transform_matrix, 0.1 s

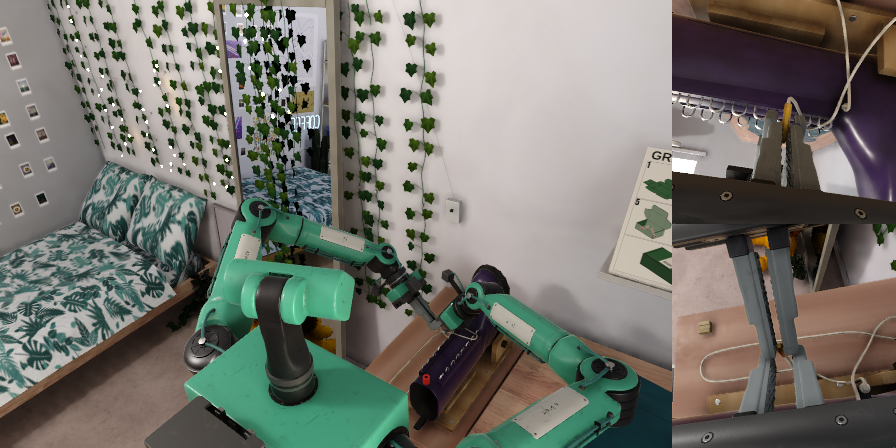R 636 78 923, 0 66 -75, 100 -1 0, 16. L 636 96 938, -2 -75 -66, 100 -2 -1, 6. Base. Camera -308 -469 1903, 63 58 -51, 63 -77 -10
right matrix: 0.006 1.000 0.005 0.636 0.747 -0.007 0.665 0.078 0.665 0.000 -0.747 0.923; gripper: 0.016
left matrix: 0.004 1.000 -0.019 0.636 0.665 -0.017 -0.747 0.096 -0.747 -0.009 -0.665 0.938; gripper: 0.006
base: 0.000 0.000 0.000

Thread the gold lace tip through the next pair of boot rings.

right matrix: 0.006 1.000 0.005 0.636 0.747 -0.007 0.665 0.078 0.665 -0.001 -0.747 0.924; gripper: 0.000
left matrix: 0.004 1.000 -0.018 0.636 0.665 -0.016 -0.747 0.096 -0.747 -0.009 -0.665 0.938; gripper: 0.000
